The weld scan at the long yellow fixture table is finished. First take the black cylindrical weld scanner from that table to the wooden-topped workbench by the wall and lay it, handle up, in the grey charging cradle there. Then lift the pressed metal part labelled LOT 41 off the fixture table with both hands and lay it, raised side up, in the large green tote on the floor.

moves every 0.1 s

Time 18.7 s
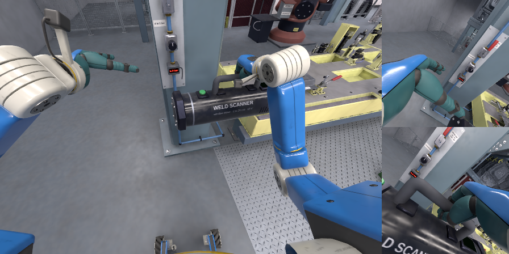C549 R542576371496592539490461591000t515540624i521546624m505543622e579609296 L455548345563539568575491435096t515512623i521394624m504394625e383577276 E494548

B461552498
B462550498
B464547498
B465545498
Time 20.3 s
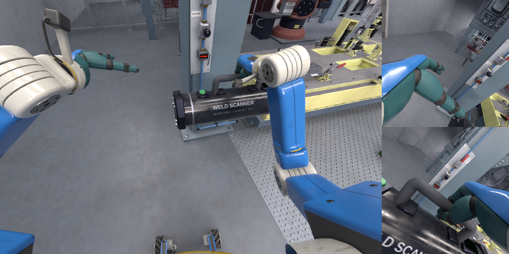C549 R543576371497592539490461591000t515540624i521546624m505543622e578609294 L455548345563539568575491435096t515512623i521394624m504394625e382577274 E494548

B491511500
B494508500
B496505500
hold
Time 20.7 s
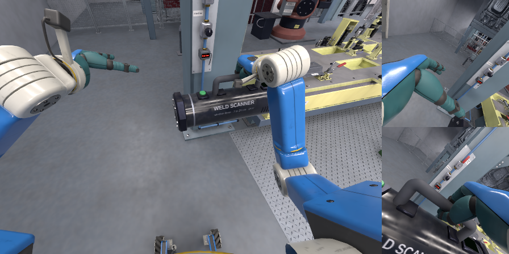C549 R542576371497592539490461591000t515540624i521546624m505543622e577609294 L455548345563539568575491435096t515512623i521394624m504394625e382577274 E494548

hold
hold
R501489494 B501501501
B503503504
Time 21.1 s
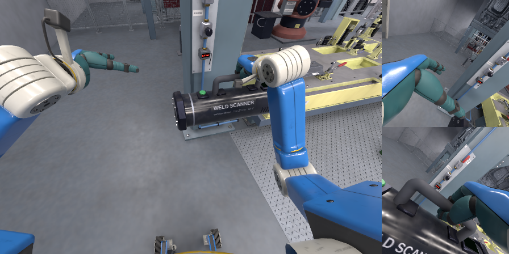C549 R542576370496592539490461591000t515540624i521546624m505543622e576609293 L455548345563539568576491435096t515512623i521394624m504394625e381577274 E494548

B507506510
B511510516
B515514521
B519517527
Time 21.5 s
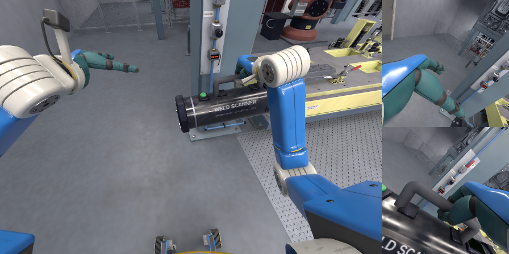C549 R542576371496592539490461591000t514540624i521546624m505543622e576609292 L454548345562539568576492435096t515512623i521394624m504394625e381577274 E494548

B522521533
B526525538
B529528543
B533530548
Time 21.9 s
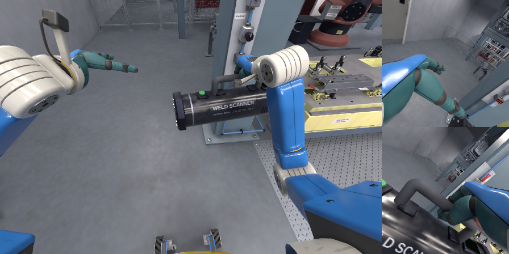C549 R542576370496592539490461591000t515540624i521546624m505543622e578609291 L454548345563539568576491435096t515512623i521394624m504394625e382577273 E494548

B535533552
B538537557
B541541562
B544543565
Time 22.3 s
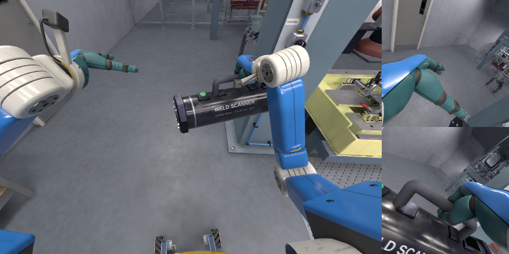C549 R542576370496592539490461591000t514540624i521546624m505543622e578609289 L454548345562539568576492435096t515512623i521394624m504394625e382577274 E494548

B546545568
R494487494 B547547571
B548549574
B550551576
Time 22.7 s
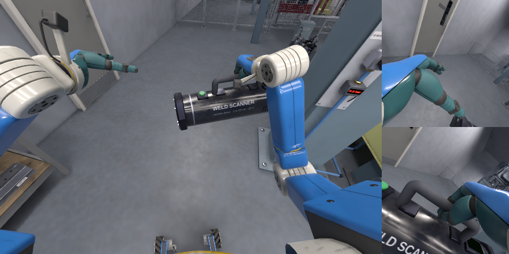C549 R542576370496592539490461592000t515539624i521546624m505543622e580609288 L454548345563539567576491435096t515512623i521394624m504394625e384577273 E494548

B552553580
R496487493499500500500 B552553580
B553554581
B554555583
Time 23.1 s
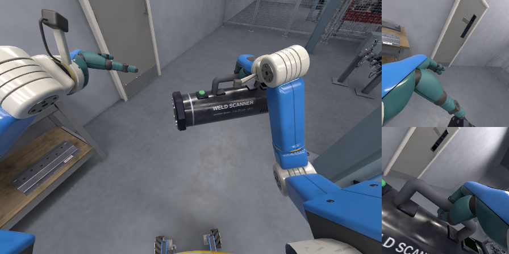C549 R542576370496592539490461592000t514539624i521546624m505543622e580609288 L454548345563539567575491435096t515512623i521394624m504394625e384577273 E494548

B554555583
B554556583
B554555582
Rt505530485 B554555582
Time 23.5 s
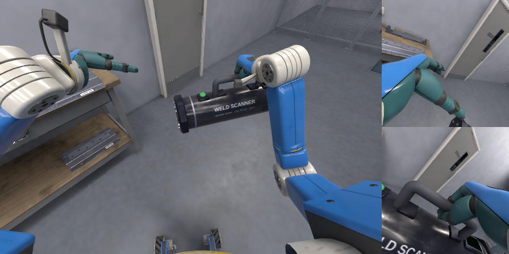C549 R542576370496592539490461592000t514540624i521546624m505543622e580609288 L454548345563539567575491435096t515512623i521394624m504394625e384577273 E494548

R496487493500500501500 B552553580
B551552578
B550551577
B549549575
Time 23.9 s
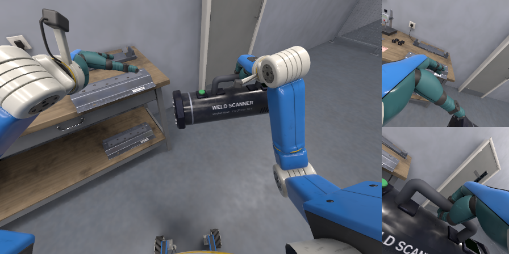C549 R542576370495592539491460591000t515539624i521546624m505543622e580609288 L455548345563539567575491435096t515512623i521394624m504394625e384577273 E494548

R498487492 B547546571
B545544567
B543543564
B540540561
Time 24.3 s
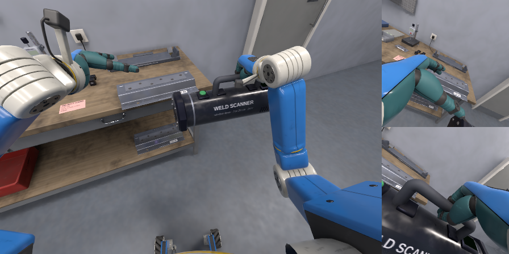C549 R542576370495592539490460591000t514539624i521546624m505543622e580610288 L455548345563539567575491435096t515512623i521394624m504394625e385577273 E494548

B538537558
B535534553
B532531547
B529527542
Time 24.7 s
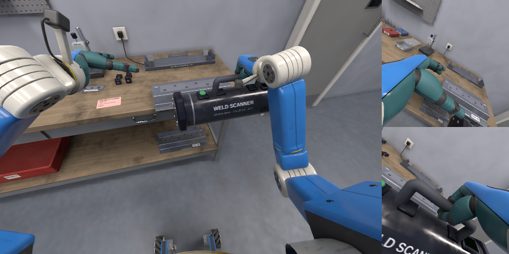C549 R542576370496592539490460591000t515539624i521546624m505543622e580610290 L455548345563539567575491435096t515512623i521394624m504394625e384577273 E494548

B526524538
B522520532
B518517526
R502488492500500501500 B514513521
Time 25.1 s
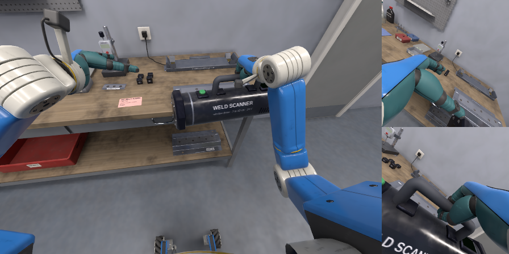C549 R543576370496592540490460591000t515539624i521546624m505543622e579610291 L455548345563539567575491435096t515512623i521394624m504394625e383577273 E494548

B510510516
B507506510
hold
hold
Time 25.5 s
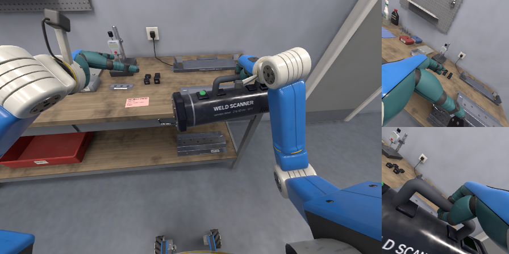C549 R543576370495591540491459591000t515539624i521546624m505543622e577610292 L455548345563539567575491435096t515512623i521394624m504394625e382577273 E494548

hold
R502488494498500500500
R500488495498500499500
hold
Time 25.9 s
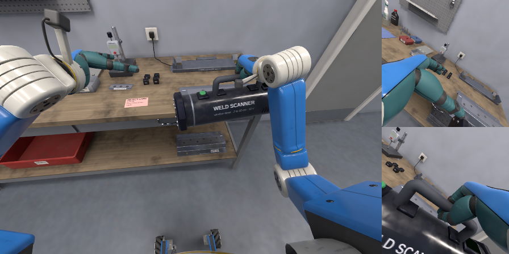C549 R542576370496592539491460591000t515539624i521546624m505543622e576610293 L455548345563539568575491435096t515512623i521394624m504394625e381577274 E494548

R497489495
hold
R498488493498500499500
hold
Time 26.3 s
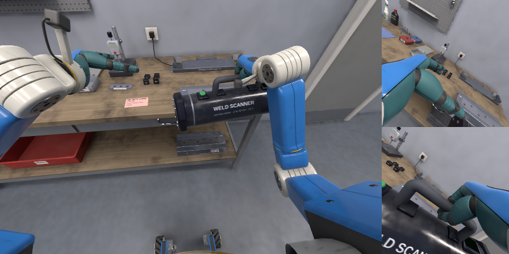C549 R542576370497592539490461592000t515539624i521546624m505543622e576609293 L455548345563539568575491435096t515512623i521394624m504394625e381577273 E494548

hold
hold
R499489494 B505500500
B513499500
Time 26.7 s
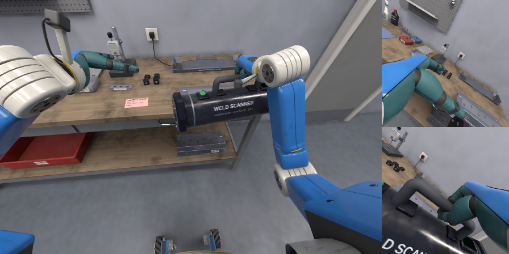C549 R542576370497592539490461591000t515539624i521546624m505543622e576609294 L455547345563539568575492435096t515512623i521394624m504394625e381577274 E494548

B524498501
B533497501
B542497501
B550496501
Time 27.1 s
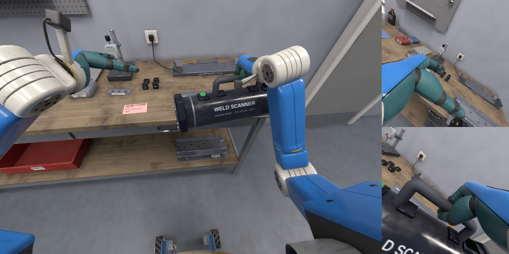C549 R542576371497592539490461592000t515539624i521546624m505543622e576609292 L455548346563539568576491435096t515512623i521394624m504394625e381577272 E494548

B556496501
B562495501
R498488495 B566495501
B570495501
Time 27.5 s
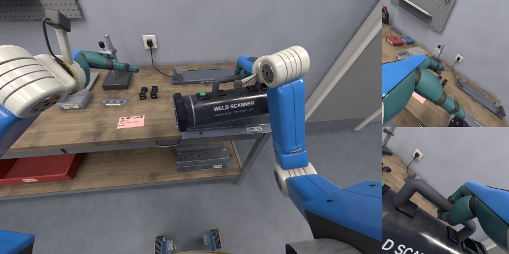C549 R542576370497592539490461592000t515539624i521546624m505542622e577609290 L455548345563539568575491435096t515512623i521394624m504394625e381577271 E494548

B571495501
B571494502
B569494502
B567495501
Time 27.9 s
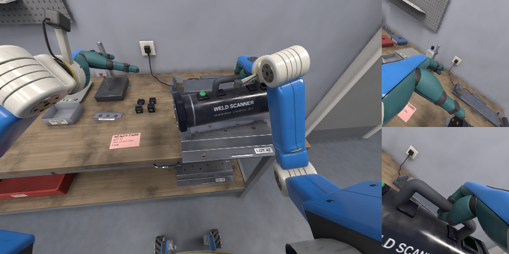C549 R542577370497592539490461592000t515539624i521546624m505542622e577609289 L455548345563539567575491435096t515512623i521394624m504394625e381577269 E494548

B563496501
B558496501
B550496501
B543497501
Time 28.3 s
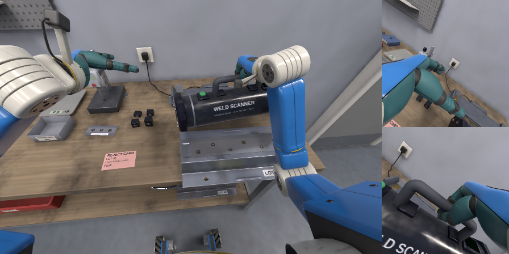C549 R542577370497592538490461592000t515539624i521546624m505542622e576609290 L455548345563539567575491435096t515512623i521394624m504394625e381577270 E494548

B535497501
B526498501
B515499500
hold
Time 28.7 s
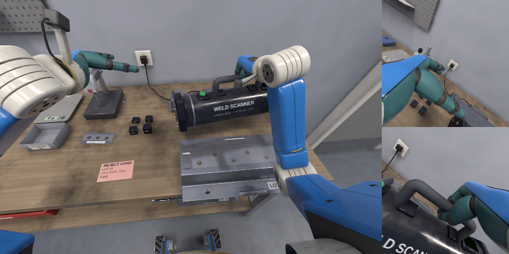C549 R542577370497592538490462592000t515539624i521546624m505542622e576609292 L455548345563539567575491435096t515512623i521394624m504394625e381577272 E494548

hold
hold
hold
hold
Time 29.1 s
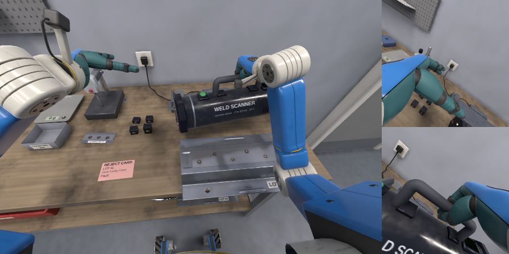C549 R542576370497592539490461592000t515539624i521546624m505542622e576609294 L455548345563539568575491435096t515512623i521394624m504394625e381577274 E494548

hold
hold
hold
hold
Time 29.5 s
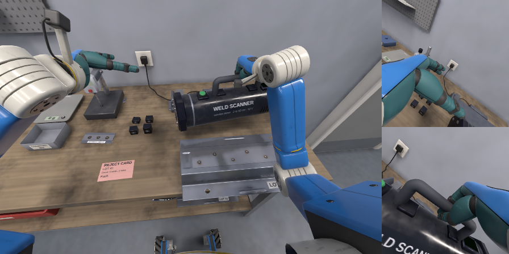C549 R542576370497592539490461592000t515539624i521546624m505542622e576609293 L455548345563539568575491435096t515512623i521394624m504394625e381577273 E494548

R499488496
R498488512499501500500
R497488530499503500500
R495488541499504500500
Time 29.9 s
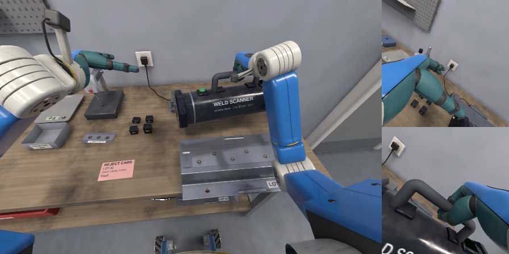C549 R542577380498592538493462592000t515539624i521546624m505542622e575607297 L455548345563539568576491435096t515512623i521394624m504394625e381577274 E494548

R495488544499504500500
R495486543500503500500
R496484541500503500500
R496483538500503500500
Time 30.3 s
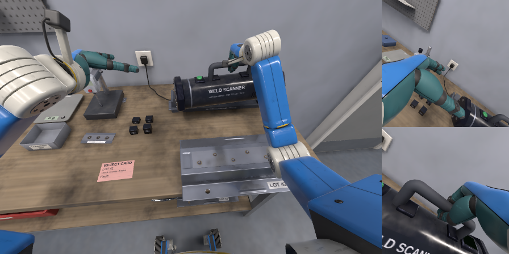C549 R541578398500593537497463593000t515539624i521546624m505542622e571600303 L455548345563539567575491435096t515512623i521394624m504394625e381577273 E494548

R496482537500504500500
R496482534501504500500
R495482532501503500500
R496483526501502500500
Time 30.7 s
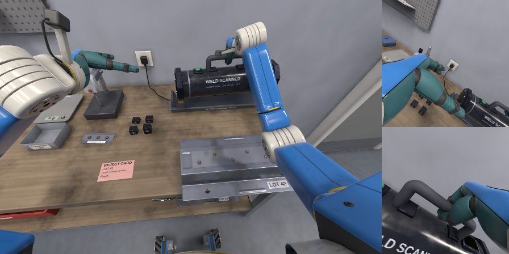C549 R540577414502593537501463593000t515539624i521546624m505542622e566591310 L455548345563539568576491435096t515512623i521394624m504394625e381577273 E494548

R496482519
R497482507501501500500
hold
hold
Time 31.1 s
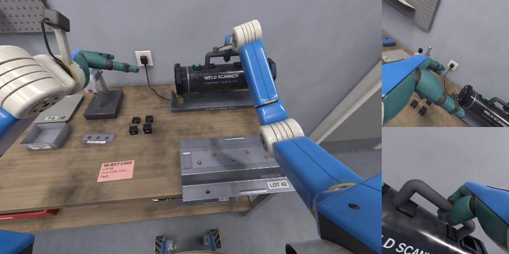C549 R540577420502593538503462593000t515539624i521546624m505542622e564587312 L455548345563539568575491435096t515512623i521394624m504394625e381577273 E494548

R498481492
hold
R498488496
R497495499500501500500
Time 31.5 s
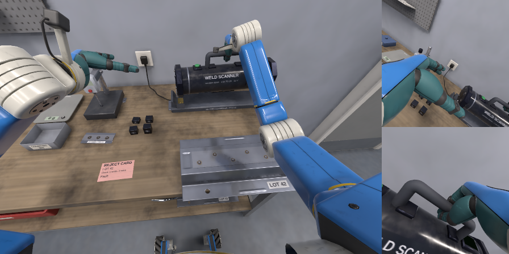C549 R540577420502592538503462592000t515539624i521546624m505542622e564587313 L455548345563539568575491435096t515512623i521394624m504394625e381577273 E494548

R497502500499502501500
R497504498499502501500
R498502496
R498500494
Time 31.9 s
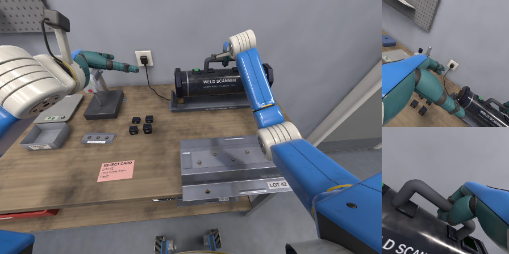C549 R540585422503593538505462592000t515539624i521546624m505542622e563589311 L455548345563539567575491435096t515512623i521394624m504394625e381577273 E494548

R499500493500500500500
R498498493
R498497493
R498495493
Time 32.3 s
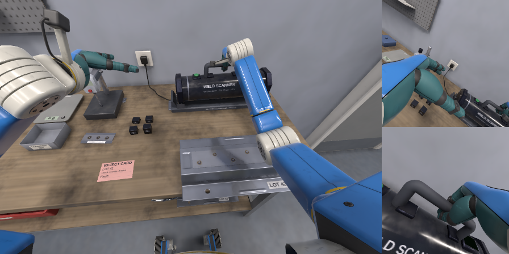C549 R540591422503592538505462592000t515539624i521546624m505542622e563592310 L455548345563539568575491435096t515512623i521394624m504394625e381577273 E494548

R498495493
R497494493
R497492494
R498492494
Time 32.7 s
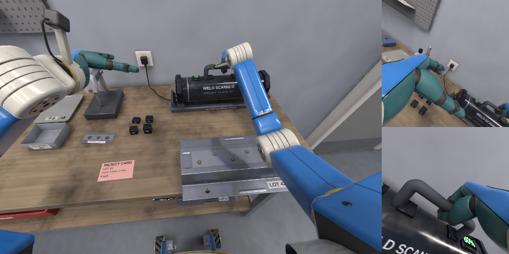C549 R540593422503592539505461592000t514539624i521546624m505542622e563594309 L455548345563539568575491435096t515512623i521394624m504394625e381577274 E494548

hold
hold
hold
R498498497501500500500t503524490i498485492m500497498
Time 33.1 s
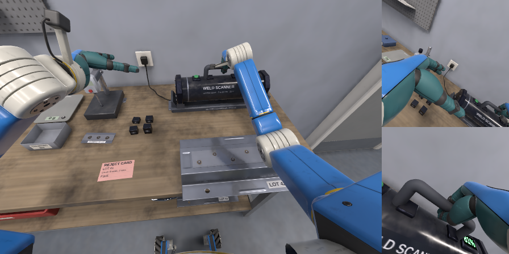C549 R540593422503592539505461592000t514539624i521546624m505542622e563594310 L455548345563539568575491435096t515512623i521394624m504394625e381577274 E494548

R498498496t501508498i499495498m500499500
R498497495t500499500i500501500m500501500
R498496496t500497500i500503500m500503500
R498496497t500496499i501507501m500506500
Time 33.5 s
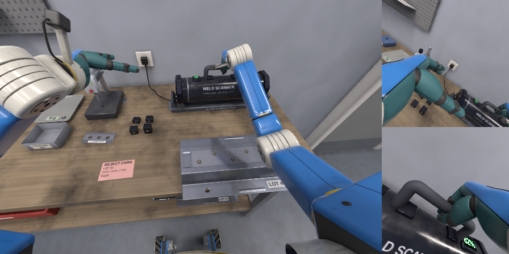C549 R540592423502591541505459591000t514534624i521548625m505544622e563594310 L455548345563539568575491435096t515512623i521394624m504394625e381577274 E494548

R498496496t500485500i501523500m500521503
R499497495t501470499i500540497m500530504
R500498495t502457498i500543497m500540503
R501496495t501473499i499530499m499529501
